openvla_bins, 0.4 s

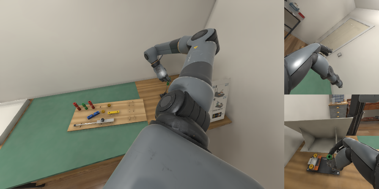R 196 -115 706, 61 39 69, 8 83 -55, 4, tips 17 32 123, 25 61 124, 6 45 63, -14 43 56. L -516 140 49, -25 -70 66, 96 -26 9, 96, tips 17 13 122, 29 -106 123, 6 -107 125, -18 -107 121. Base. Head -57 48. Camera 1477, 0 -67 -74

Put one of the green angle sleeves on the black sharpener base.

128 132 134 128 128 128 0 128 128 128 128 128 128 128 128 128 128 128 128 128 128 128 128 128 128 255 128 128 128 128 128 128 128 128 128 128 128 128 128 128 128 128 128
